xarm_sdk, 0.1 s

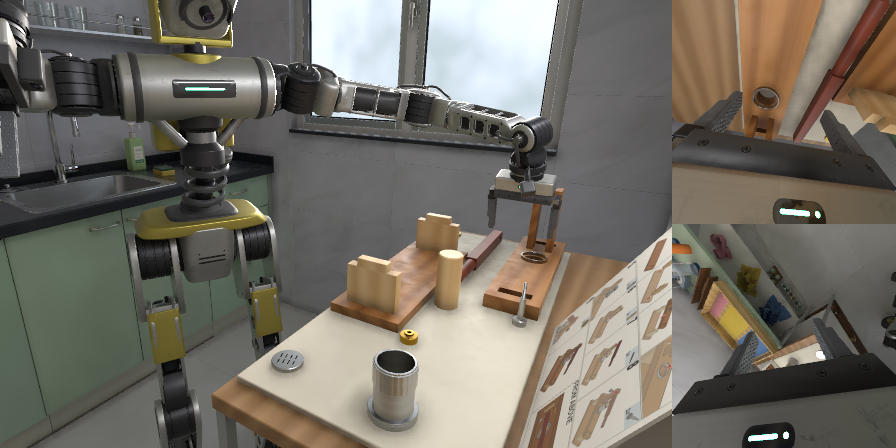R 437 -283 345, 42 -5 -91, -91 -3 -42, 76. L 395 591 126, -12 21 -97, -88 -48 1, 110. Camera 987 -186 421, -84 45 -31, 47 88 1
right.set_servo_cartesian([437.3, -282.7, 344.7, -155.1, -3.4, -90.0])
right.set_gripper_position(591)
left.set_servo_cartesian([394.9, 590.6, 126.2, 179.7, 13.9, -61.4])
left.set_gripper_position(846)

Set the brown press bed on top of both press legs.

right.set_servo_cartesian([437.5, -282.5, 344.6, -155.2, -3.4, -90.0])
left.set_servo_cartesian([410.3, 617.6, 86.2, 179.9, 14.1, -61.5])
